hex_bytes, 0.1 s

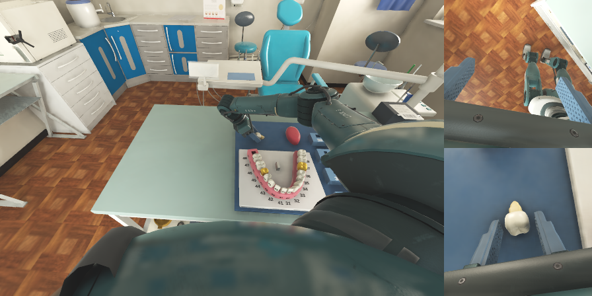R 153 507 528, 64 76 1, 4 -2 -100, 44. L -444 63 47, 0 100 0, 86 0 50, 110. Base. Head -30 48. Camera 533, 0 74 67, 100 0 0

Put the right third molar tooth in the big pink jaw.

803800808800800800D5D800800800800800800000800800800800800
